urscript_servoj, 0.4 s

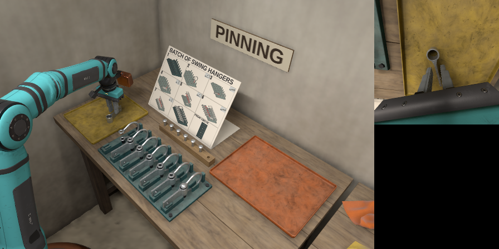R joints -42 12 98 0 70 11, 580 466 44, 0 0 -100, -51 86 0, 20. Base. Camera 258 -609 900, 42 62 -66, 83 -56 0
servoj([-0.7331, 0.2015, 1.7131, -0.0032, 1.2252, 0.1957])
rq_move(208)
set_base([0.000, 0.000, 0.0000])

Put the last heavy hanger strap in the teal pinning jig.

servoj([-0.7325, 0.2084, 1.7332, -0.0033, 1.1981, 0.1953])
set_base([0.000, 0.000, -0.0001])
